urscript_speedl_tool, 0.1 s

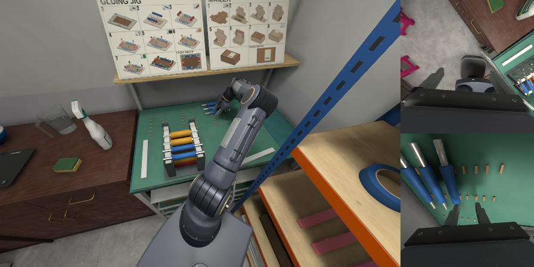R 104 571 686, -41 90 11, 20 21 -96, 38. L -490 247 56, 0 100 0, 53 0 85, 110. Base. Head -58 49. Camera 638, 0 75 66, 100 0 0

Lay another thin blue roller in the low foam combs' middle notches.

speedl(in_tool([0.054, -0.058, 0.025, 0.00, 0.00, 0.00]), a=5) # right
rq_move(167) # right
speedl(in_tool([0.000, 0.000, 0.000, 0.00, 0.00, 0.00]), a=5) # left
rq_move(0) # left
set_base([0.000, 0.000, 0.00])
set_head([0.00, 0.00])
